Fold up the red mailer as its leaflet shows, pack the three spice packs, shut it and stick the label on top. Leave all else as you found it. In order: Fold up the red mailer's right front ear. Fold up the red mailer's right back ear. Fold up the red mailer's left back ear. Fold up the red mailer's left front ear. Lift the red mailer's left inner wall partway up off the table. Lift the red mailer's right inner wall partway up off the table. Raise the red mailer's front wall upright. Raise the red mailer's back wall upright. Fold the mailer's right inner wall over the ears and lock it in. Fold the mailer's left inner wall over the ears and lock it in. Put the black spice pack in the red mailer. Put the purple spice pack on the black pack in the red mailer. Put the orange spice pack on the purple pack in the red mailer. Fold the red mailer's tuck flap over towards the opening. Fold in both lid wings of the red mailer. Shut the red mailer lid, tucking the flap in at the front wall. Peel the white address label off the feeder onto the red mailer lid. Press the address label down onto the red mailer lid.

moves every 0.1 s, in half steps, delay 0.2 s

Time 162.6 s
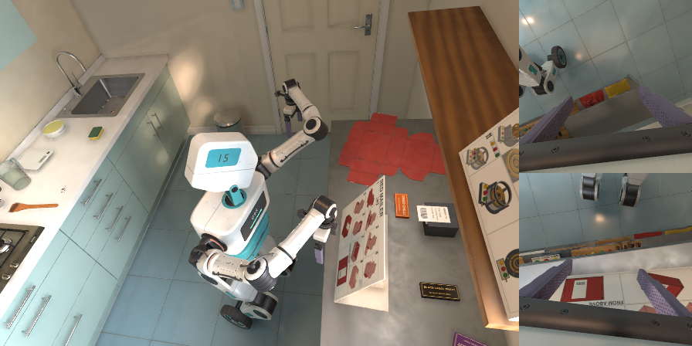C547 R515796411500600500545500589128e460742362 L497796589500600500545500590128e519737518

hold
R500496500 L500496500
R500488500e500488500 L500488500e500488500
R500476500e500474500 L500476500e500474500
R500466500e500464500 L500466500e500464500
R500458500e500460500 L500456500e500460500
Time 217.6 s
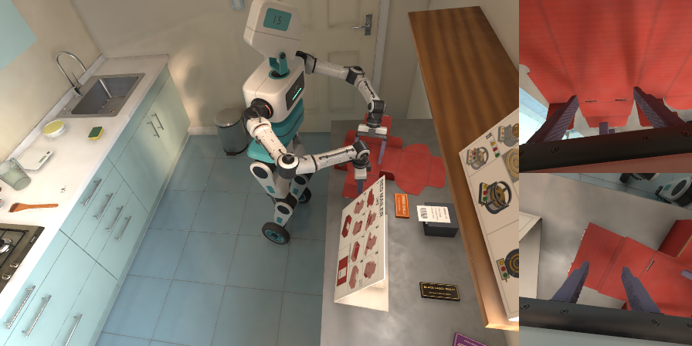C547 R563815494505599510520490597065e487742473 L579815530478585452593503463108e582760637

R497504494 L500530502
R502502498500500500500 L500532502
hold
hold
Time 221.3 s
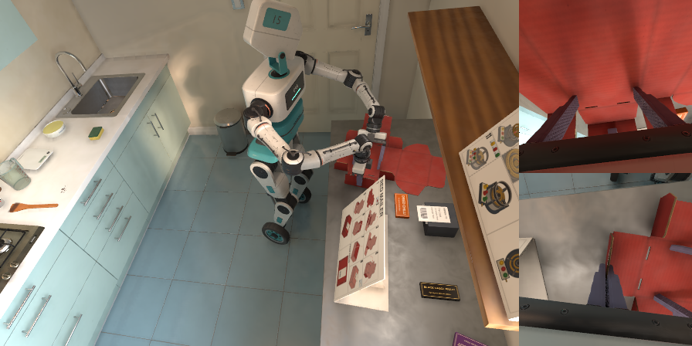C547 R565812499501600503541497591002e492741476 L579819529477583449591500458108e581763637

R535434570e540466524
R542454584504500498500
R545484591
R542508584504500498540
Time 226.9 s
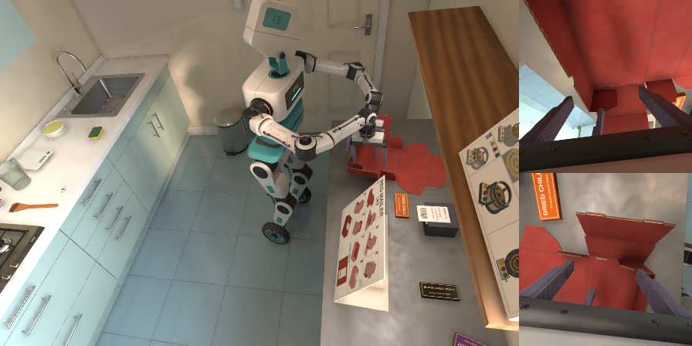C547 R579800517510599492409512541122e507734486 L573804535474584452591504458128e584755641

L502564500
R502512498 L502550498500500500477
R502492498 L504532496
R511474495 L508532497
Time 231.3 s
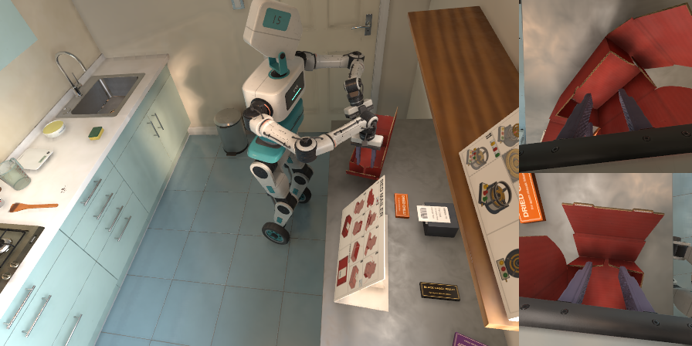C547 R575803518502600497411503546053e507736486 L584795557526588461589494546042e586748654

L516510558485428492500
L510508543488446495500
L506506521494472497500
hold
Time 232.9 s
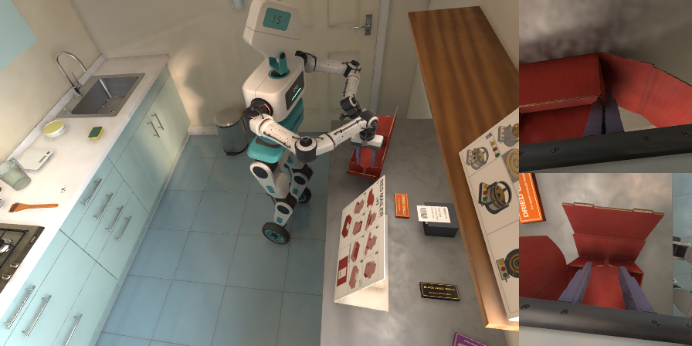C547 R575803518502600496411503546053e507736486 L601815566553581476542500591003e583761655

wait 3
R490486501
R486444501500506502471 L500504498
R491408491507538493500
R490402483515570487500
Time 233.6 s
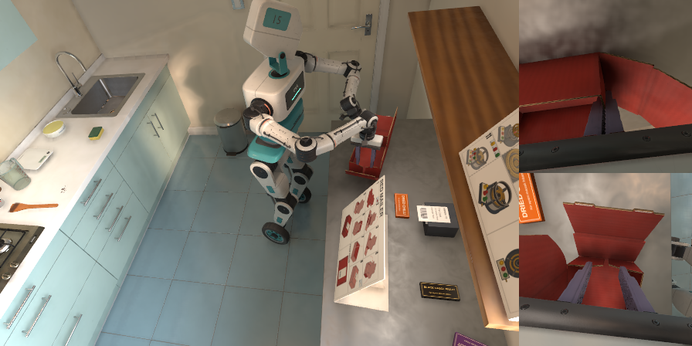C547 R574802518500600496411502546054e507735486 L601815566553581475543500591003e583761655

R487424471519586492500
R486450458520588498500e461482472
R483476448522588504500e457492472
R480494442523588508500e458504474
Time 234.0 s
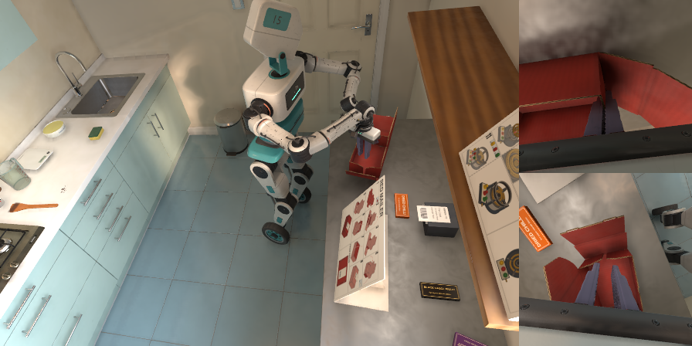C547 R571783514507600504441501581024e500729480 L601815566553581475542500591002e583761655

R478504438525586512500
R478508434525582512500
R475526427515566510500
R471550427505544507500
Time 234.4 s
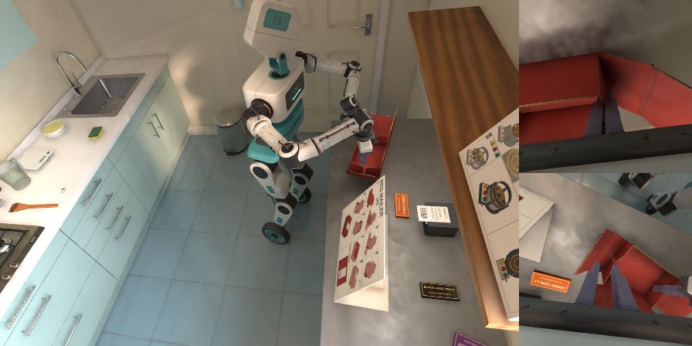C547 R567780502508598517505483598024e490729474 L601815566553581475542500591002e583761655

R481576452502522504500
R494590483502506500516e484532494
R512562523517500492500
R527524555534498483532
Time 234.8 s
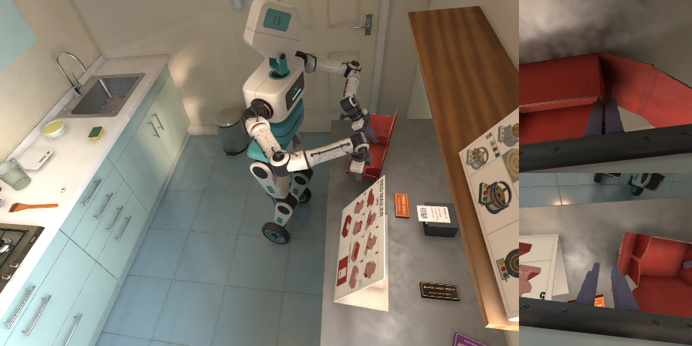C547 R562790488510597521541477588024e481735470 L601815566553581475542500591002e583761655

R532510565536500483500
R530510563527500487509
R530504563521500488500
R528496563517500492500
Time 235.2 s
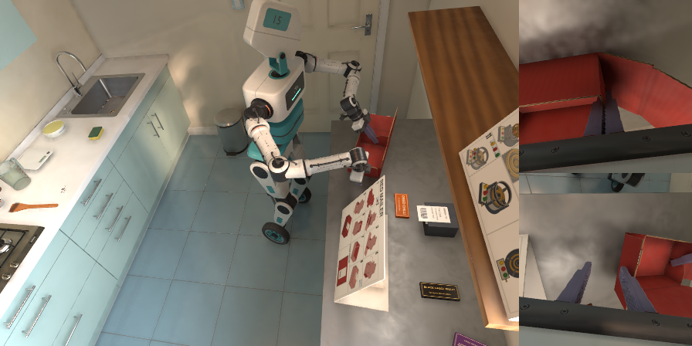C547 R566799497518590540538456582056e479742470 L601815566553581475542500591002e583761655

R528498561513500495500e517506508
R530504561509500495500
R527514555
R522524546494500501500
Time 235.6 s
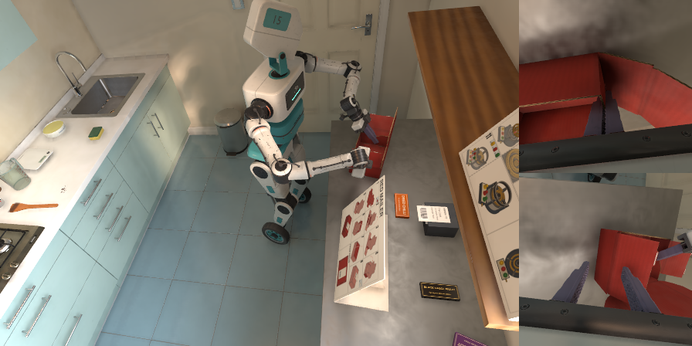C547 R572799511524582552535443575064e481746471 L601815566553581475542500591002e583761655

R519530532468502503500
R520532518440508500492
R524540500420514492500
R532546483411516481482
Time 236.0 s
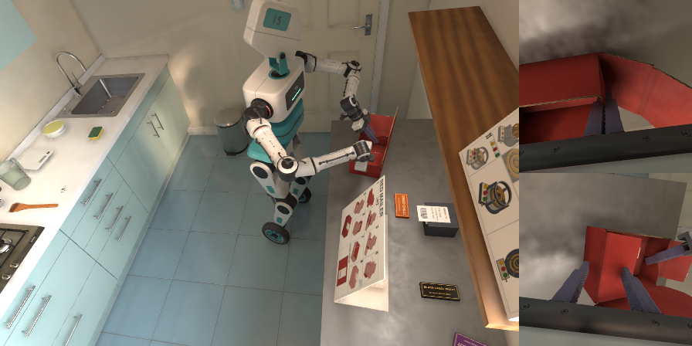C547 R577803521524587544535450579064e488746474 L601815566553581475542500591003e583761655

R539536474425514463500e544482526
R541524474449508445500e507512507
R537520473466504440500e488538497
R532512477475502445500
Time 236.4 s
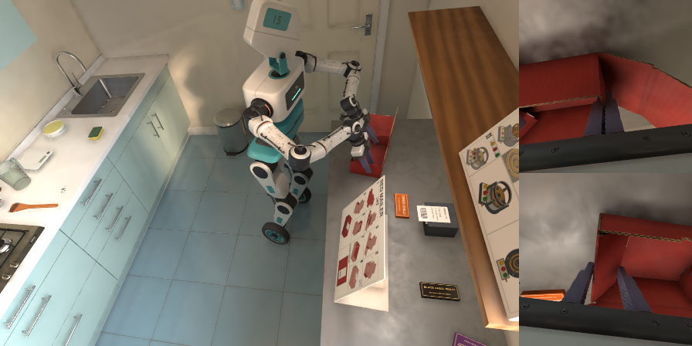C547 R583812519540590485541497591046e500740481 L601815566554581476541500591003e583761655

R528502483480500458463
R512498479488500477500
R500500484
R499502486
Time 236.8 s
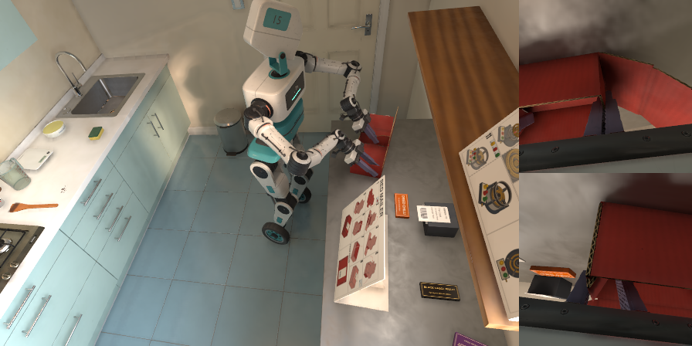C547 R590814514571563468541500591029e497748480 L601815566554581476541500591003e583761656

R497502486
R499502488
R501502490498504500497
hold
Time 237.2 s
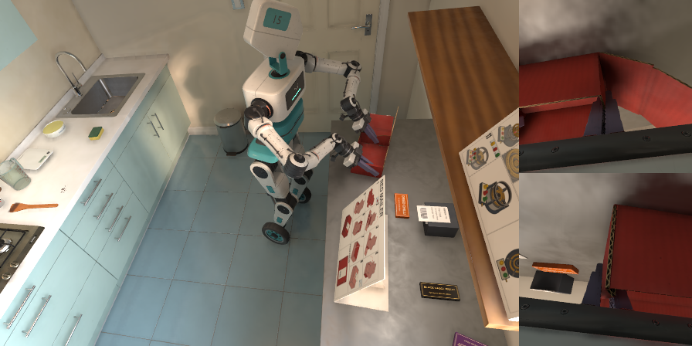C547 R589814512573560469540499592012e494749479 L601815566554581476541500591003e583761655

hold
hold
hold
hold
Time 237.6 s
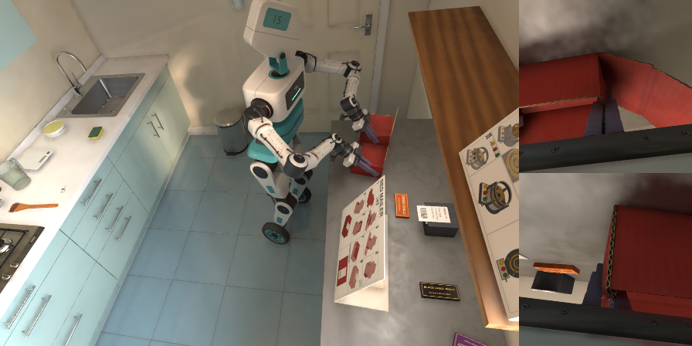C547 R589814512573560468540499591011e494749478 L601815566554581476541500591003e583761655

hold
hold
hold
hold
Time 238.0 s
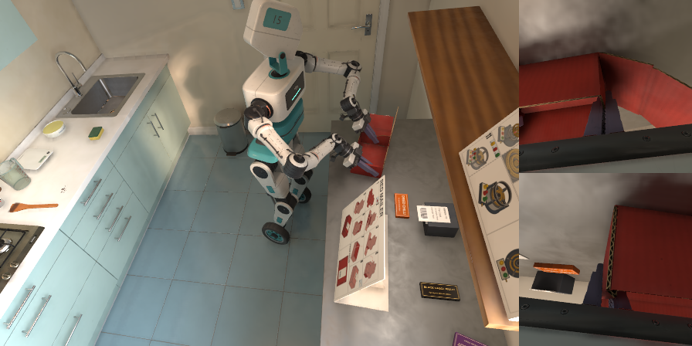C547 R589814512573560468540499591010e494749478 L601815566554581476541500591003e583761655

hold
hold
R503512494498500498500
R504526496496498496500
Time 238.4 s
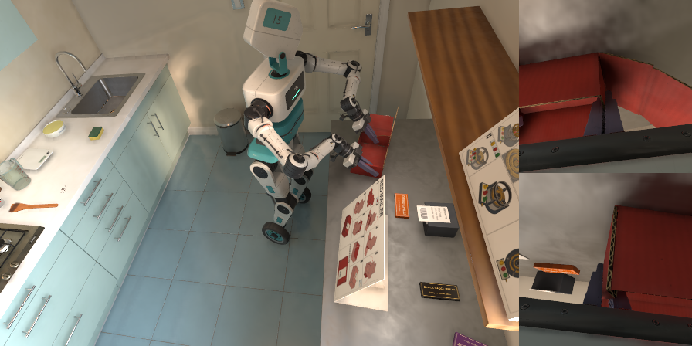C547 R589814512573560468540499591010e494749478 L601815566554581476541500591003e583761655

R504538496496498496500e503520508
R502542498496500496500
R502542498
R500540498498500498512
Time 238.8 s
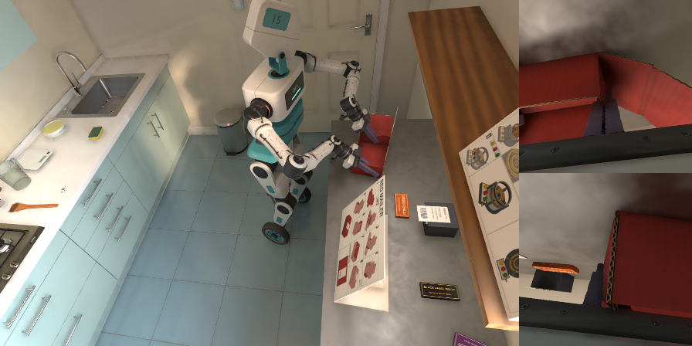C547 R590815511575557468539500592010e494750479 L601815566554581477540500592003e583761655

hold
hold
hold
R505526492
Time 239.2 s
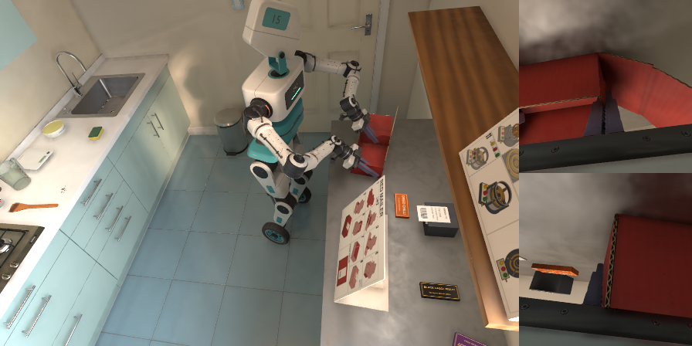C547 R589816512574559469539500592011e494750479 L601815566554581477540500592003e583761655

R505508492495502493500
R501486492498504502500
R490468497506504521500e497484494
R473460507518502542500e495486493
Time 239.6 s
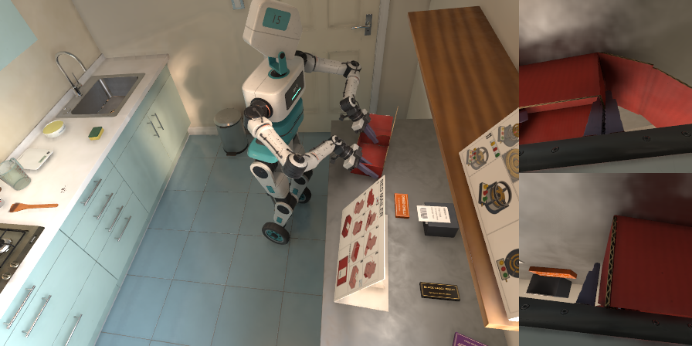C547 R589817512573562471538499593022e494749479 L601815566554581476540500591003e583761655

R462460514525500555500e506474499
R462454516524500563500e533454513
R464444519523502571500
R464440519521502572500
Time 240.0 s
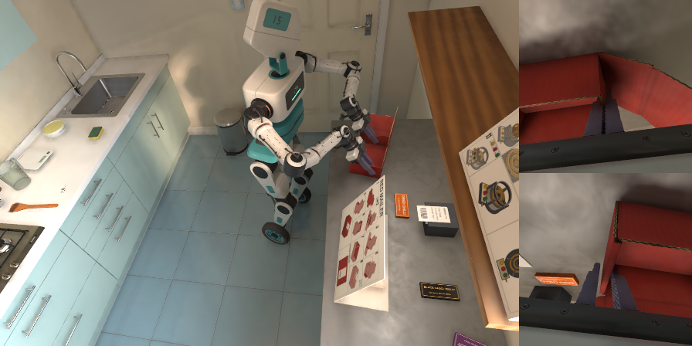C547 R583810513550584478540500592022e494745478 L601815566554581476541500591003e583761655

R472462503511502553500
R479492486501502528500
R490514483497500512500
R497526492
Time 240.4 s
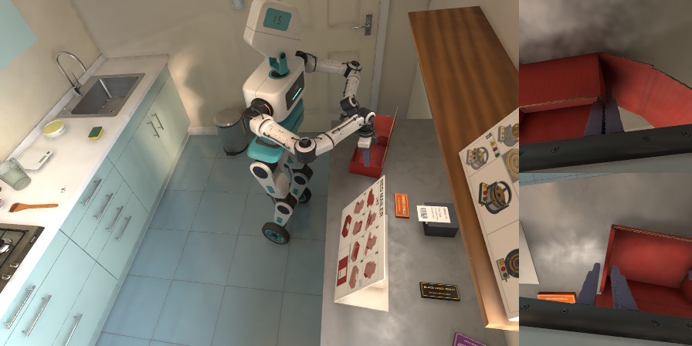C547 R576799516504599490539507592022e507735486 L601815566554581476542500591003e583761655

R500534498
R500542498
R500544496
R498544496
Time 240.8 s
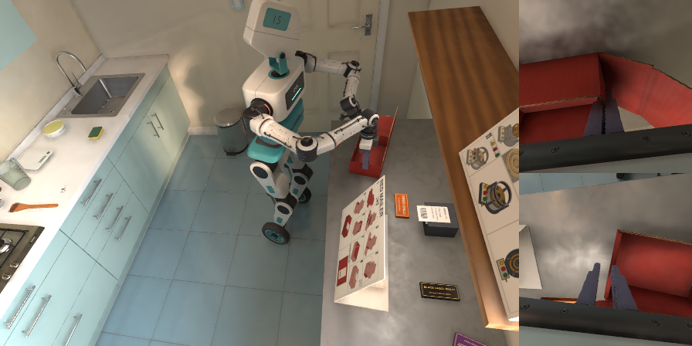C547 R575801514500599490539510592021e508736487 L601815566554581476542500591003e583761655

hold
hold
R494532497498504502500 L502504498500502500528
R488520497498506502500 L498498502
R488518499 L479466512500500500500
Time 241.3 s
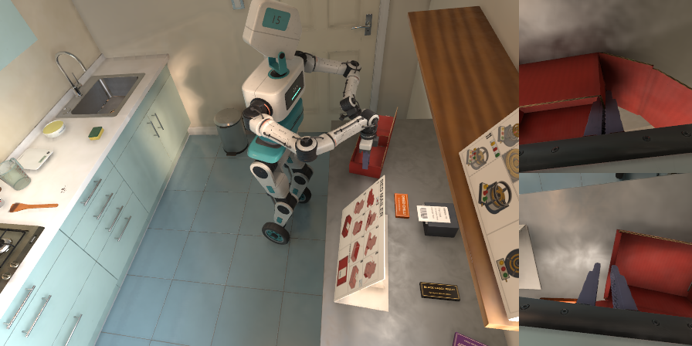C547 R575801514500600490539509592021e508737487 L600815566554581476541500591002e583761655

R490516499 L458428522500498500500e510470503
R497504494 L441402524e514458501
R500492496498502498503 L445402529497504506510
R507490511509500493500 L487410527501504528500
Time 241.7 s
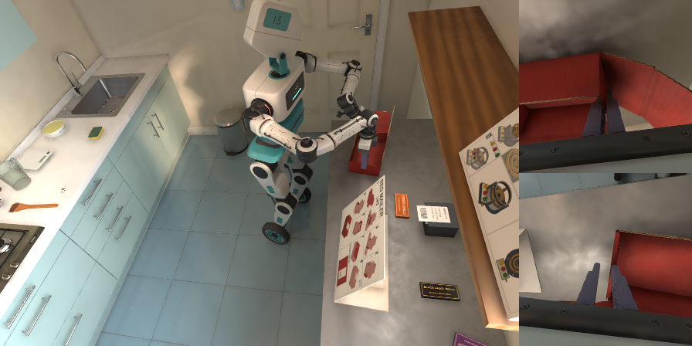C547 R573801514499600490541509591022e507737487 L596808569555581478540498592015e584758654

R512500523517500490500 L528416523503506553500
R508534517513500495500e491514493 L551430533502508560500
R504558504504500498475 L559450550501508556500
R502542500 L564474567501506550500
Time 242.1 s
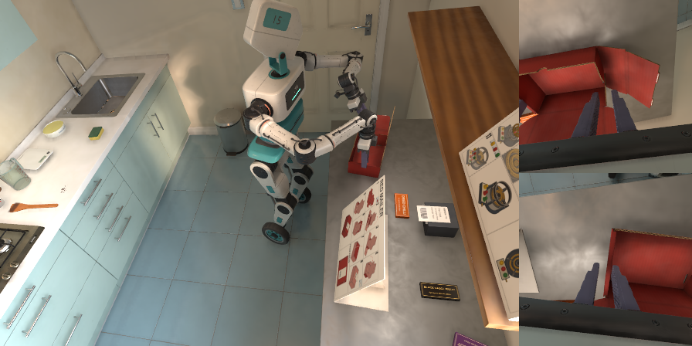C547 R574800516503600497541502591025e505737485 L592788574536590477542506590025e586748660

L563496576504504541500
L557526578508502525500
L547554573513502511500
L529582549514500501500
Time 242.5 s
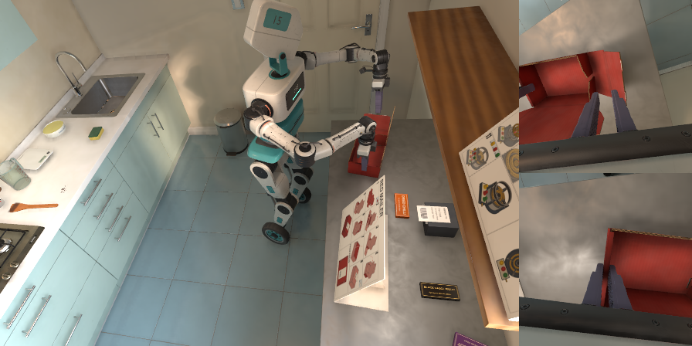C547 R575808517503600499541500591009e505740485 L606781588498597477541522589025e584744670

L508594517506500499515
L483558468479500510500e486528521
L467514428456500520532
L465500424456500518500
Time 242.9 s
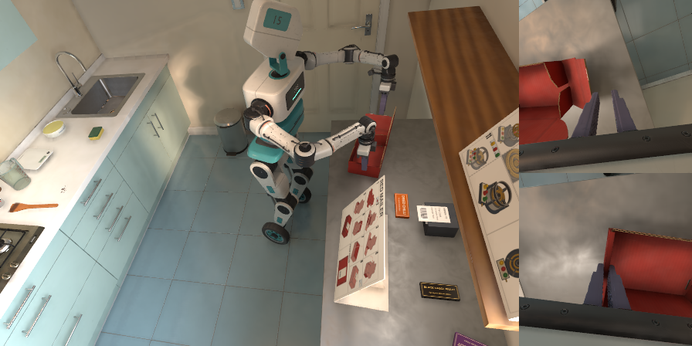C547 R575808517503600499541500591009e505740485 L612797599492598483540518590025e582749674

L468506433469500513534
L472502437477500510500
L472496437483500508500
L472498437487500507500
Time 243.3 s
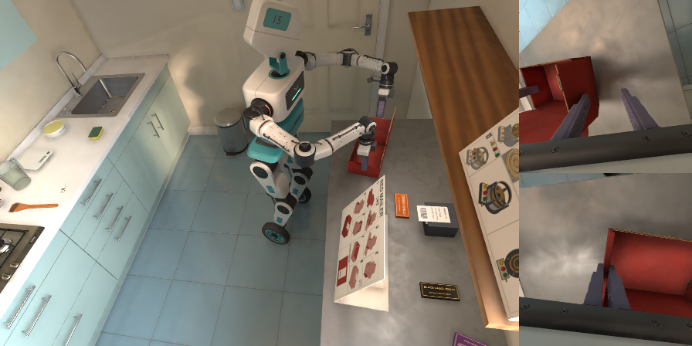C547 R575808517503600498541500591009e505740485 L605800584480588456536548580065e580755676

L472502439492500503500
L475514445
L478526454504498496500
L485532464522496478500
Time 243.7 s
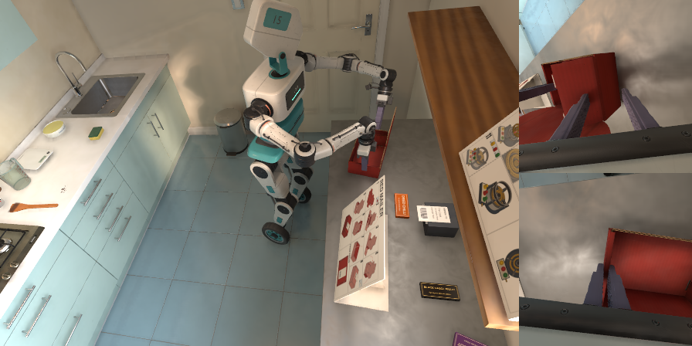C547 R575809517503600498541500591009e505740485 L599799570476582447534558574064e580760670

L497532474539492454492
L518542482545486428500
L538548486543484412482
L550536487515486413500e501502450
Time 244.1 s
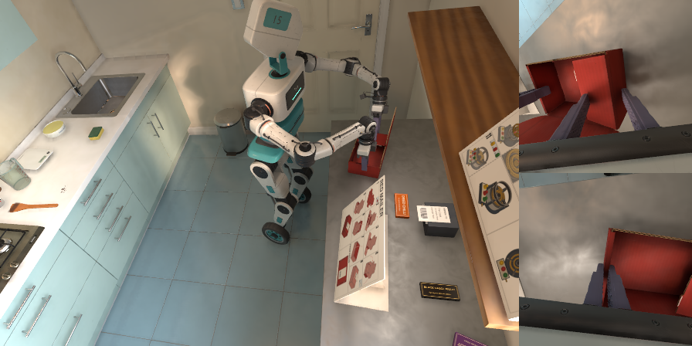C547 R575809517503600498541500591009e505740485 L596806562493592461540539583065e583759659

L551522489486492420500e494516499
L543516490474496433497e490528515
L535508487475498447462
L527502495485500466500
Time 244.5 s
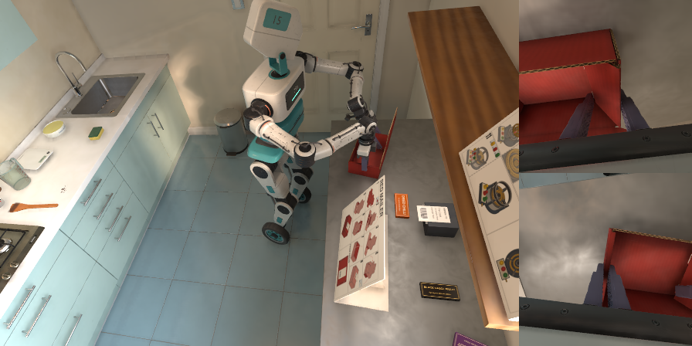C547 R575808517503600498542500591009e505740485 L605814558554581476541500591047e584759649

L514504505493500487500
L511506509
L511506511
L511506509
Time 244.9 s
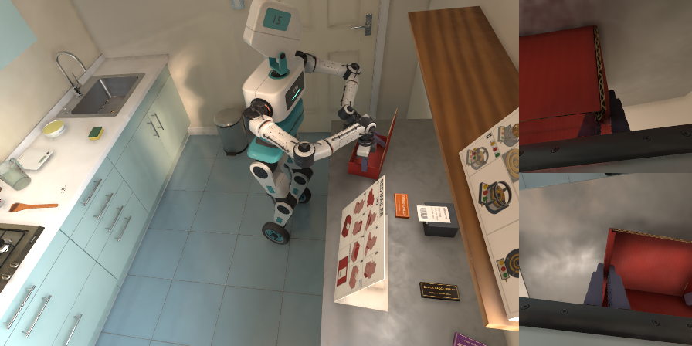C547 R574808516503600497543501590009e505740485 L610814559571561466543501590013e582763654

hold
L510506505502496498500
hold
hold
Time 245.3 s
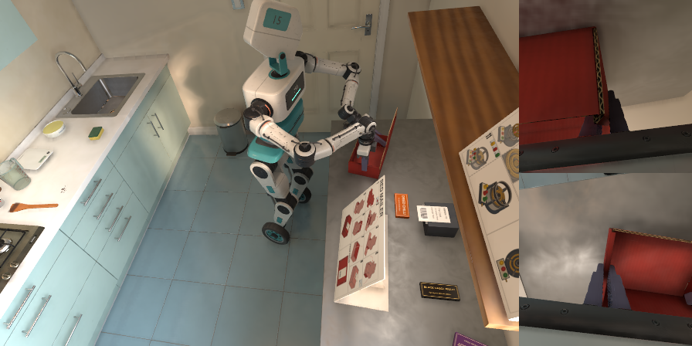C547 R575808517504600498543501590009e505740485 L611814560572561466543501591011e582763655

hold
hold
hold
hold
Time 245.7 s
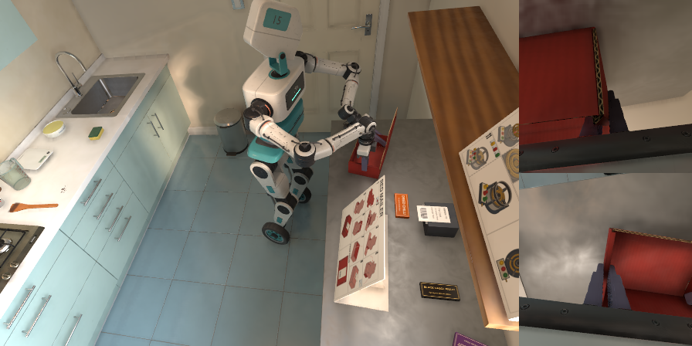C547 R575808517504600498543501591009e505740485 L611814560572561466543501590010e582763655

L508504503
hold
L508506503
L504518500500500496500
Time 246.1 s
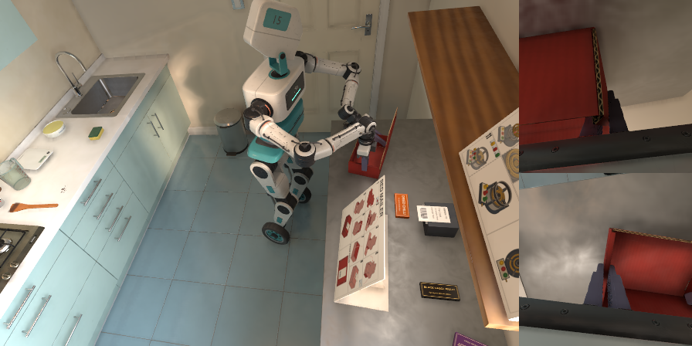C547 R575808517504600498543501591009e505740485 L611814560572561466542501591010e582763655

L502530498499502494500
L500540498498500496500
L500546498498500496500
L500546498
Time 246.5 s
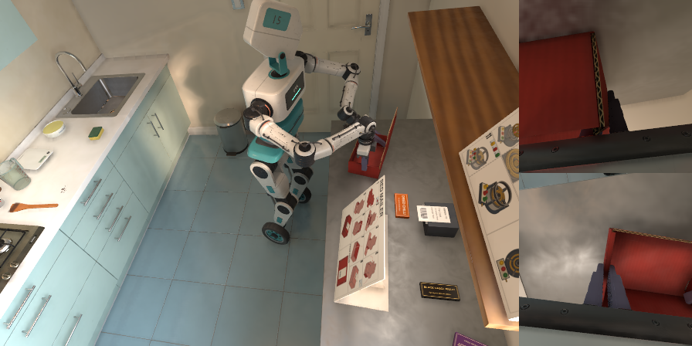C547 R574808517504600497543501590009e505740485 L611815560573558464543500590010e581764655

L500544500501500494511e493516493
hold
hold
hold
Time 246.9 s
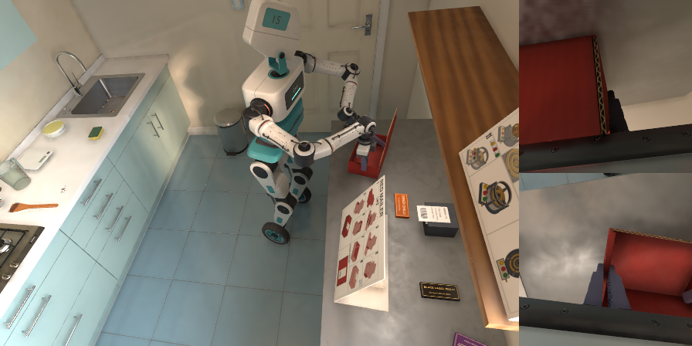C547 R574808517503600497543501590009e505740485 L611816560573558464544500590011e581764655

L502538500497498492500
hold
L508528503497496488500
L508508503501494492500
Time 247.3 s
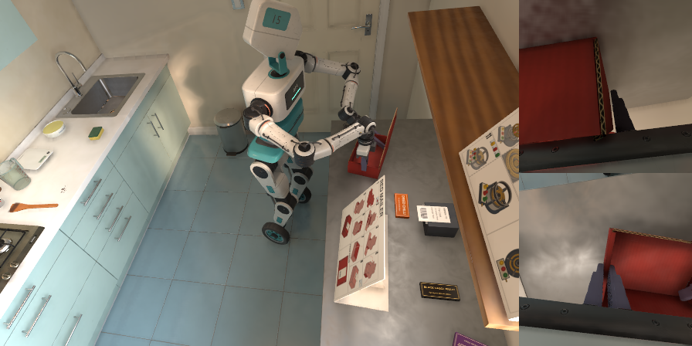C547 R574809517504600498543501590009e505740485 L610817559570561463545502589022e582763656

L505486507506494499500
L491468513514494521500e501498492
L470458521526496547500e508484485
L455452524532498561500
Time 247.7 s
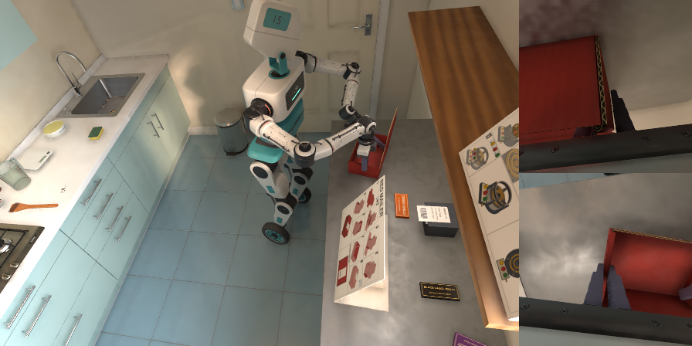C547 R575809517504600498542500591009e505740485 L610816560568565466544501590022e582762655

L458440522540498568500
L458432520547498573500e514428415
L472452523539498552500e508434435
L492484525524500522500e505456472
